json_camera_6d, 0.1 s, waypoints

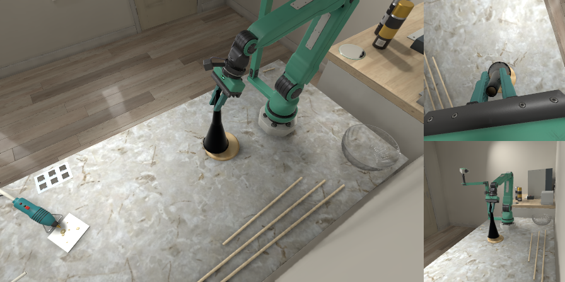R 12 -121 799, -38 68 63, -47 -73 50, 21. Camera 871, 0 -57 -82
{"arm": {"position": [0.012, -0.121, 0.799], "rotation": [-0.794, 0.104, -0.598, -0.471, -0.728, 0.498], "gripper": 0.021}}

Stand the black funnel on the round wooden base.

{"arm": {"position": [0.031, -0.125, 0.812], "rotation": [-0.797, 0.116, -0.593, -0.475, -0.726, 0.496], "gripper": 0.018}}
